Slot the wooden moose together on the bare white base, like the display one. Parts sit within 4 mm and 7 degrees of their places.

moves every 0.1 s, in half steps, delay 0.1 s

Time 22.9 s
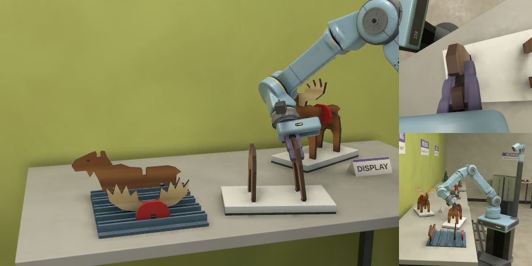C514 R556590552513570429401516497008e598509542

R496502500500500504500
R498500500501500508500
R506502500501500514500
R512504501501500518500
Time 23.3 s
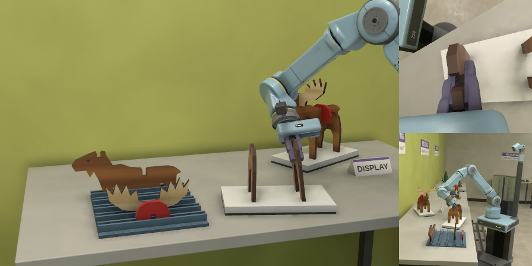C514 R556590552510570430401511497008e600508542

R516510501499500518500
R514512501501500514500
R510512501501500510500
R506510500500500504500
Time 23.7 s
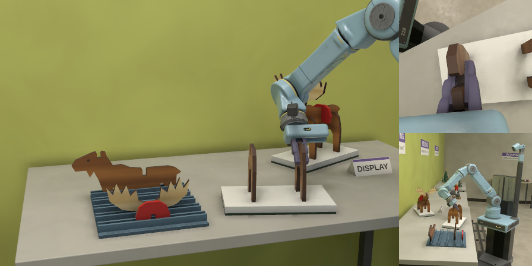C514 R559592552502571430400501497008e603507543

R502508502
hold
hold
R500500500500500500514
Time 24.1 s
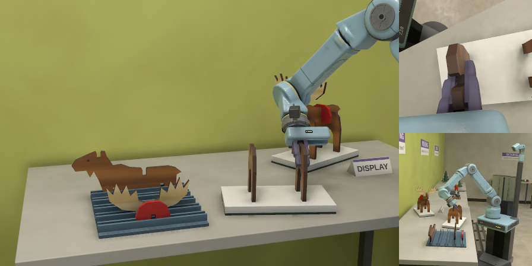C514 R559593552502571429400500497008e603507543

hold
hold
hold
hold
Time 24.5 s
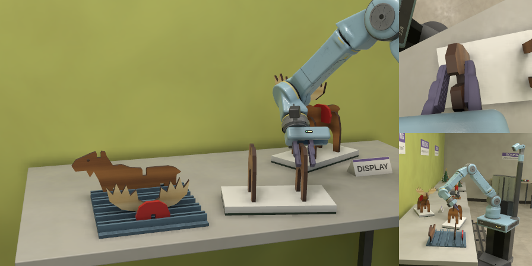C514 R559593552502571429400500497022e603507543

hold
R497484510
R494466522
R493448534
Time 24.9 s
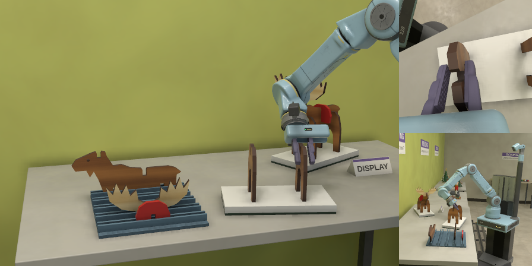C514 R559591554502571429400500497022e603507543

R493436540500502500500
R481424537500508500500
R464422527500516500500
R444426518500524500500
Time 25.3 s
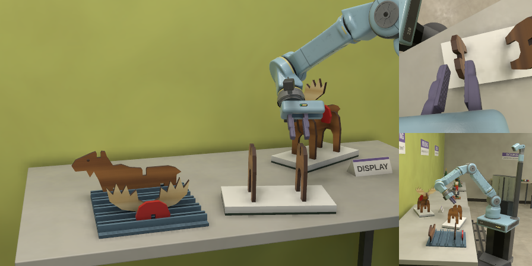C514 R555576562499571429400500501022e606506543

R429436512500532500500
R421464510500536500500
R419494510498536502500
R419518510498536502500
